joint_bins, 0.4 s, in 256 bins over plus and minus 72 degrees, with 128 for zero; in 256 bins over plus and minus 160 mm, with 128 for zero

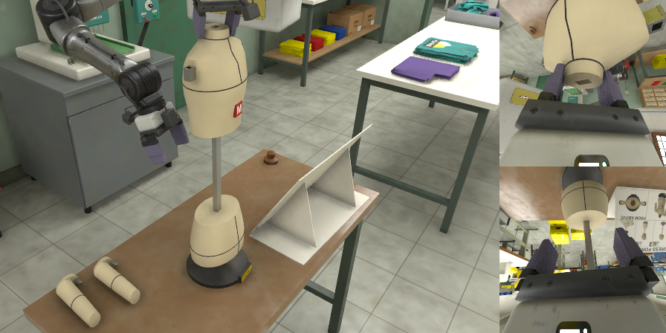R joints 71 21 -99 96 77 -55 -17, 468 29 337, -2 39 -92, -100 -5 0, 94. L joints 107 44 -95 107 122 -84 -68, 459 150 642, -20 -27 -94, 76 -65 2, 56. Torso joints 560. Base. Camera 1251 582 877, -78 -34 -53, -42 91 3

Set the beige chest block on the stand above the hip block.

128 128 128 128 128 128 128 255 125 129 126 130 125 131 127 122 129 128 128 128
